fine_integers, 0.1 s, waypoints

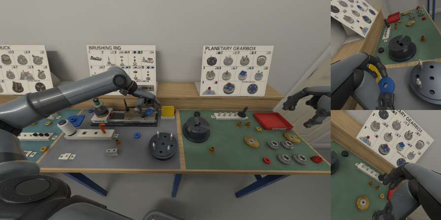R 500 -340 1144, 0 0 -100, 99 17 0, 62, tips 17 7 124, 27 86 125, 6 86 125, -13 40 67. L 505 206 1018, -18 -11 -98, -67 74 4, 19, tips 16 -22 108, 26 -70 109, 6 -45 64, -14 -43 56. Base. Head 15 42. Camera 131 22 1400, 72 19 -67, 26 -97 0
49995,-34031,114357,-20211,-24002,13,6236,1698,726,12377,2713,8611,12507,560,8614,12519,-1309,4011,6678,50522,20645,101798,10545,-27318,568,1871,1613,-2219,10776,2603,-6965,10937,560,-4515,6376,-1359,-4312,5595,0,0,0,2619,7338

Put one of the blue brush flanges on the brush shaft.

50007,-34020,114356,-20291,-23923,96,6237,1689,742,12378,2723,8652,12502,560,8630,12521,-1311,4010,6688,53005,27924,103580,11741,-26851,514,459,1841,-3421,10443,2508,-5797,10480,560,-4413,6504,-1349,-4316,5586,5,-2,2,2655,7341
